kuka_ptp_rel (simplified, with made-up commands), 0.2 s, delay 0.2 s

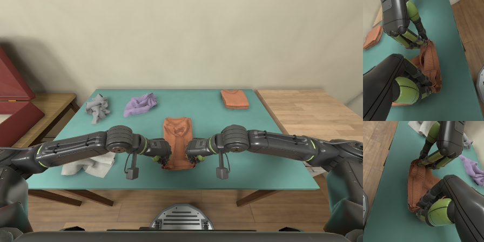R joints 62 48 -80 134 61 -59 14, 318 -52 879, 0 0 -100, 33 94 0, 0, tips 15 39 125, 20 53 126, 4 52 125, -13 47 122, -28 49 109. L joints 57 53 -74 135 63 -59 10, 316 77 878, -1 0 -100, -35 94 1, 0, tips 16 -40 125, 23 -52 126, 4 -49 125, -13 -47 122, -28 -49 110. Torso joints 402. Base. Head 0 48. Camera 101 0 1369, 67 0 -74, 0 -100 0

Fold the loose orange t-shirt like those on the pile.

R: PTP_REL {A1 2.72, A2 -0.53, A3 1.82, A4 -3.47, A5 7.29, A6 -0.49, A7 -3.94}
L: PTP_REL {A1 2.97, A2 -0.71, A3 1.75, A4 -3.62, A5 7.37, A6 -1.02, A7 -3.73}
